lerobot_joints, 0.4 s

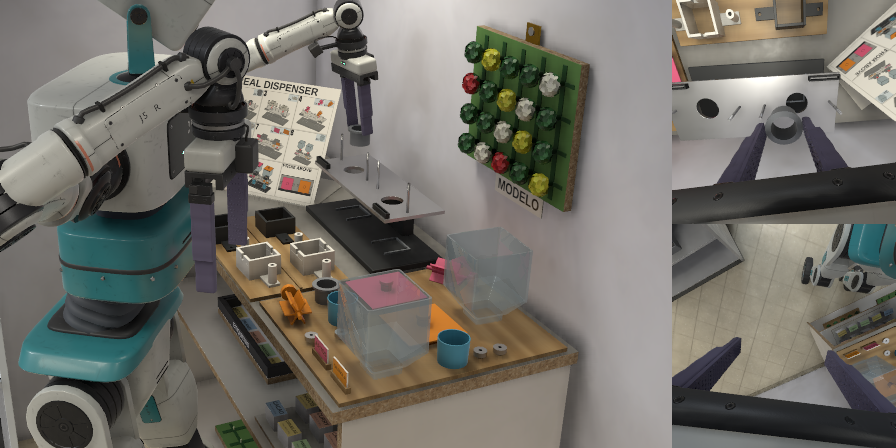R joints 152 74 -115 118 122 -113 48, 301 -345 380, 0 0 -100, 0 100 0, 128. L joints 143 101 -117 90 76 -108 26, 324 642 248, 11 8 -99, -62 78 0, 56. Torso joints 398. Base. Camera 626 -1389 908, -16 90 -40, 98 18 2
{"right_j1.pos": 152.5, "right_j2.pos": 74.0, "right_j3.pos": -114.6, "right_j4.pos": 118.4, "right_j5.pos": 122.4, "right_j6.pos": -113.3, "right_j7.pos": 47.6, "right_grip.pos": 100, "left_j1.pos": 142.8, "left_j2.pos": 101.4, "left_j3.pos": -117.1, "left_j4.pos": 90.1, "left_j5.pos": 76.4, "left_j6.pos": -107.6, "left_j7.pos": 26.2, "left_grip.pos": 43, "t1.pos": 398.4, "forward.pos": 0.0, "left.pos": 0.0, "turn_left.pos": 0.0}

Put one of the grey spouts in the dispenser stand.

{"right_j1.pos": 152.5, "right_j2.pos": 73.9, "right_j3.pos": -114.6, "right_j4.pos": 118.2, "right_j5.pos": 122.5, "right_j6.pos": -113.4, "right_j7.pos": 47.6, "right_grip.pos": 100, "left_j1.pos": 134.1, "left_j2.pos": 106.1, "left_j3.pos": -117.2, "left_j4.pos": 88.0, "left_j5.pos": 75.3, "left_j6.pos": -97.2, "left_j7.pos": 16.6, "left_grip.pos": 36, "t1.pos": 397.4, "forward.pos": 0.0, "left.pos": 0.0, "turn_left.pos": 0.0}
